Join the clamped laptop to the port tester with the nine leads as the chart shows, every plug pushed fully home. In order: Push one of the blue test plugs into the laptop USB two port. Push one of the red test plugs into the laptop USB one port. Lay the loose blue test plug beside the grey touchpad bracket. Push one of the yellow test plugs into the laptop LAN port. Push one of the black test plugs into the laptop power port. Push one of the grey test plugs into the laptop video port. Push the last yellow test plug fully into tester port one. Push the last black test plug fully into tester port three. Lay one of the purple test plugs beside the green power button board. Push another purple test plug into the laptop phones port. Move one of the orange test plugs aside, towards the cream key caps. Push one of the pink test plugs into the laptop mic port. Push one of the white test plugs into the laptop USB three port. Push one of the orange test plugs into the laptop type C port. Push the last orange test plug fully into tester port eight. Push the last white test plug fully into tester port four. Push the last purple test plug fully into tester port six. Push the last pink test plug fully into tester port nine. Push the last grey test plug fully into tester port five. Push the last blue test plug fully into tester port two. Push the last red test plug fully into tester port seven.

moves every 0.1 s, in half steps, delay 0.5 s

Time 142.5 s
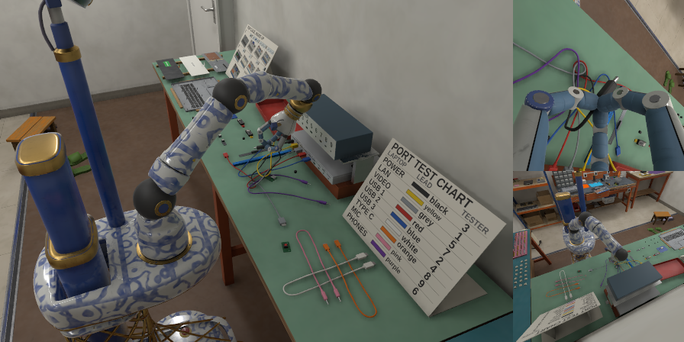C535 R505690558442581503467473590000t500492633i506503630m493506634e482616505

R505490519502560501500
R506490518500560500500e454464481
R508490516500560500500e451466485
R506490515502560501500
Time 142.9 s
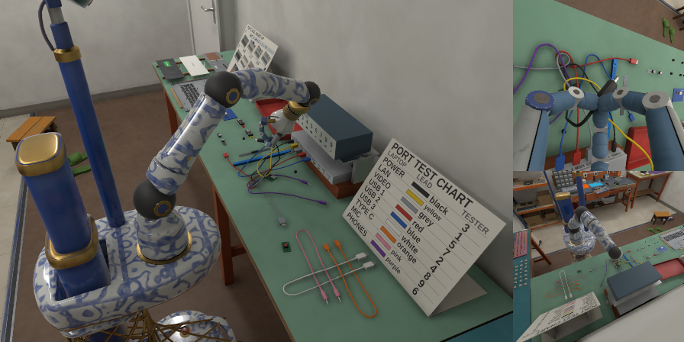C535 R506687564447581527508473596000t500492633i506504631m493507634e478609500

R509492515503560500500
R509494515501560498500
R506492518500558500500
R506492518502558501500
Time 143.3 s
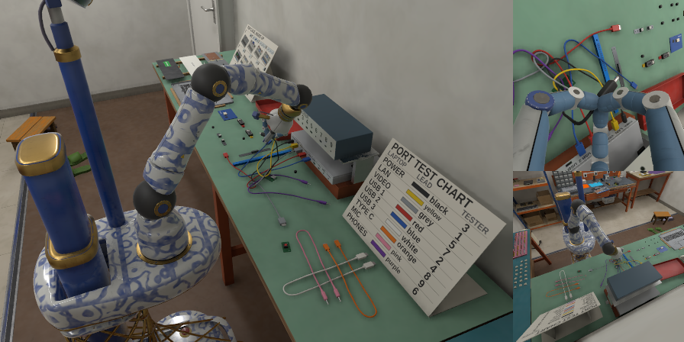C535 R508685568463580547548473583000t500492633i506504631m493507634e470602495

R508492516503560500500
R508494516501562498500
R506494518500560500500
R508494519500560500500
